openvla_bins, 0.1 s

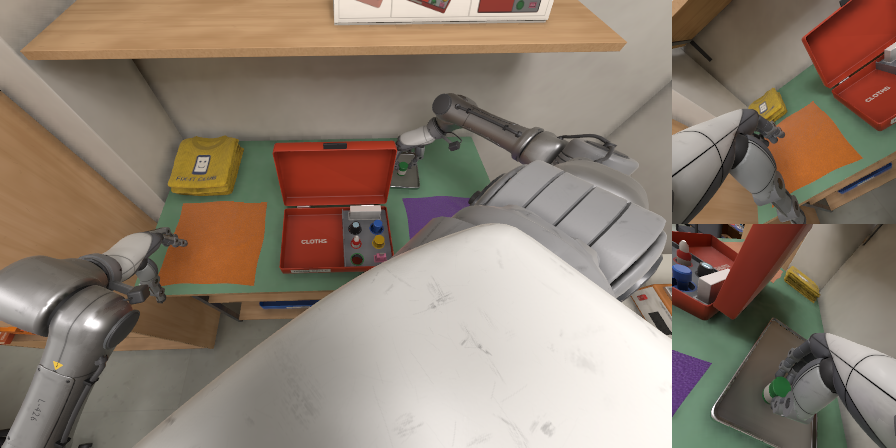R 234 -203 889, 1 50 86, -99 -12 8, 24, tips 15 30 134, 26 71 135, 7 71 135, -11 46 61. L -349 95 548, 0 51 86, 7 86 -50, 104, tips 9 10 133, 25 -112 135, 6 -113 135, -11 -113 131. Base. Head -40 60. Camera 712, 0 -50 -86

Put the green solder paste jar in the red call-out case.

128 126 124 128 128 128 24 128 128 128 128 128 128 128 128 128 128 128 128 128 128 128 128 128 128 255 128 128 128 128 128 128 128 128 128 128 128 128 128 128 128 128 128
